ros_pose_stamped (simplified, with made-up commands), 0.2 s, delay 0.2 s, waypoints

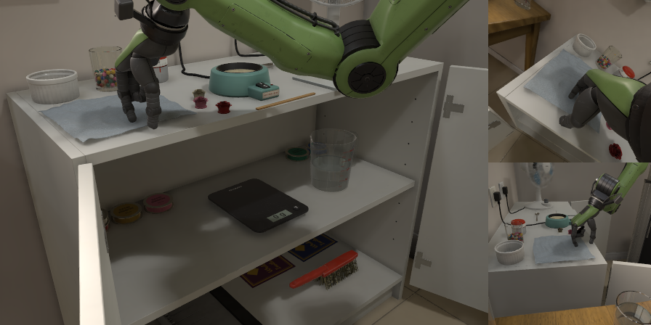R 556 -370 777, 1 11 -99, 54 -84 -9, 29, tips 15 17 124, 15 77 125, 6 44 74, -10 40 66. Camera 515 289 993, -16 -89 -42, -98 19 -1
pose: {position: {x: 0.5565, y: -0.3699, z: 0.7775}, orientation: {x: -0.958, y: -0.281, z: -0.018, w: 0.052}}
gripper: {position: 0.0288}
thumb: {thumb_x: 0.0151, thumb_y: 0.0166, thumb_z: 0.1245}
index: {index_x: 0.0149, index_y: 0.0771, index_z: 0.1255}
middle: {middle_x: 0.0060, middle_y: 0.0438, middle_z: 0.0744}
ring: {ring_x: -0.0100, ring_y: 0.0405, ring_z: 0.0660}

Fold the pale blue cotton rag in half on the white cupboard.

pose: {position: {x: 0.5374, y: -0.3359, z: 0.7725}, orientation: {x: -0.958, y: -0.280, z: -0.015, w: 0.053}}
gripper: {position: 0.0285}
thumb: {thumb_x: 0.0153, thumb_y: 0.0159, thumb_z: 0.1245}
index: {index_x: 0.0146, index_y: 0.0768, index_z: 0.1254}
middle: {middle_x: 0.0060, middle_y: 0.0438, middle_z: 0.0747}
ring: {ring_x: -0.0100, ring_y: 0.0400, ring_z: 0.0655}
